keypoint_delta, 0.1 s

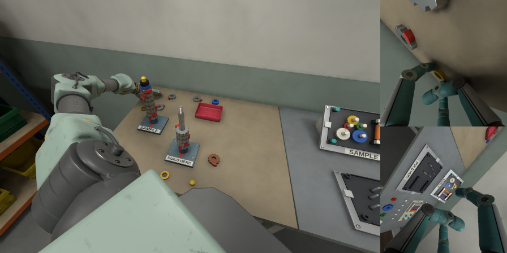R 565 236 -8, 2 71 71, 2 -71 70, 50, tips 0 28 102, 31 17 147, -31 18 147. L -209 544 774, 44 67 60, -39 75 -54, 42, tips 0 -28 102, 25 -15 151, -26 -15 151. Base. Head 46 47. Camera 548, 0 73 69, 100 0 0

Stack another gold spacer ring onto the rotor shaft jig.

R500500500500503497500497503t500500499i500500500m499501500 L500500500507487510493514490t500500500i494503499m506504499 B500500500 E499500
